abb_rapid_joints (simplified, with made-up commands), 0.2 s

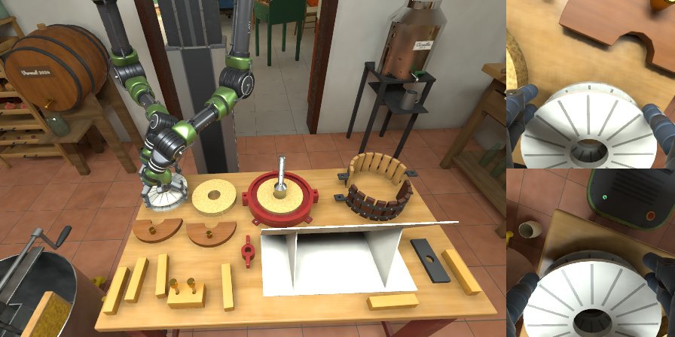R joints -32 -18 104 -39 -92 -83, 324 -150 42, -3 -1 -100, -43 90 1, 113, tips 0 -66 145, 12 63 147, -12 66 146. L joints -38 7 78 27 -54 132, 444 -105 44, 3 1 -100, 26 -96 0, 113, tips 0 66 145, 12 -64 147, -12 -66 146. Torso joints 716. Base. Camera 1039 206 730, -73 0 -68, 4 100 -3
T_ROB_R: MoveAbsJ [-32.2,-18.0,103.5,-39.3,-92.0,-83.1], v10, fine, tool0;
T_ROB_R: g_MoveTo 113.2;
T_ROB_R: Set_thumb [0.0,-65.5,145.3];
T_ROB_R: Set_index [11.5,63.4,147.0];
T_ROB_R: Set_middle [-11.5,66.2,145.9];
T_ROB_L: MoveAbsJ [-37.6,7.4,78.2,26.9,-54.2,132.3], v10, fine, tool0;
T_ROB_L: g_MoveTo 113.3;
T_ROB_L: Set_thumb [0.0,65.7,145.4];
T_ROB_L: Set_index [11.5,-63.6,146.7];
T_ROB_L: Set_middle [-11.5,-65.9,146.2];
Set_torso [716.4];
Set_base [0.0,0.0,0.0];

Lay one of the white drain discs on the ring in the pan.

T_ROB_R: MoveAbsJ [-35.3,-16.6,107.8,-39.6,-95.4,-87.9], v200, fine, tool0;
T_ROB_R: g_MoveTo 111.0;
T_ROB_R: Set_thumb [0.0,-65.1,146.1];
T_ROB_R: Set_index [11.5,63.7,146.9];
T_ROB_R: Set_middle [-11.5,63.0,146.4];
T_ROB_L: MoveAbsJ [-34.9,3.7,87.8,24.4,-59.1,137.6], v200, fine, tool0;
T_ROB_L: g_MoveTo 110.8;
T_ROB_L: Set_thumb [0.0,65.2,145.9];
T_ROB_L: Set_index [11.5,-63.7,146.7];
T_ROB_L: Set_middle [-11.5,-62.3,146.7];
